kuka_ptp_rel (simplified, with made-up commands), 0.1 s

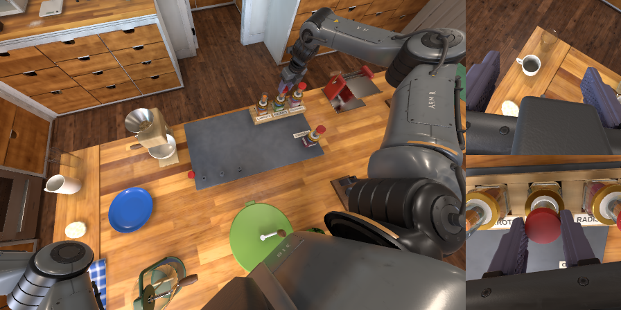R joints 106 69 -122 73 -69 8 -71, 492 -600 1100, 11 -3 -99, -26 -97 0, 38. L joints 63 10 22 83 10 -104 -33, 685 472 1423, 71 0 -70, 0 -100 0, 94. Torso joints 582. Base. Head -39 69. Camera 203 -35 1690, 28 -23 -93, -63 -77 0

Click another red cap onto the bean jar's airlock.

R: PTP_REL {A1 -0.83, A2 -2.00, A3 -0.40, A4 -2.90, A5 -1.19, A6 1.97, A7 -1.06}
R: GRIP(28.6)
